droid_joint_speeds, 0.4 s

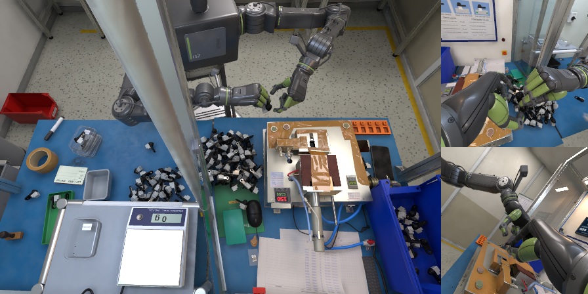R joints 81 26 -73 110 68 -22 18, 428 149 272, 18 70 -69, 17 67 72, 0, tips 16 38 125, 17 55 126, 7 44 64, -10 43 57, -22 42 52. L joints 98 72 -76 117 106 -52 48, 442 170 283, -8 -65 -75, -98 20 -7, 41, tips 15 -9 116, 15 -85 117, 6 -43 74, -10 -41 65, -21 -39 59. Torso joints 441. Base. Camera 893 -107 1014, -41 7 -91, 24 97 -3

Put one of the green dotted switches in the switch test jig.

[0.00, 0.00, 0.00, 0.00, -0.01, 0.00, 0.00, 1.00, 0.000, 0.000, 0.000, 0.000, 0.000, 0.000, 0.000, 0.000, 0.000, 0.000, 0.000, 0.000, 0.000, 0.000, 0.000, 0.00, -0.03, -0.15, 0.16, -0.25, 0.18, 0.23, 0.58, 0.000, 0.000, 0.000, 0.000, 0.000, 0.000, 0.000, 0.000, 0.000, 0.000, 0.000, 0.000, 0.000, 0.000, 0.000, 0.002, 0.000, 0.000, 0.000]
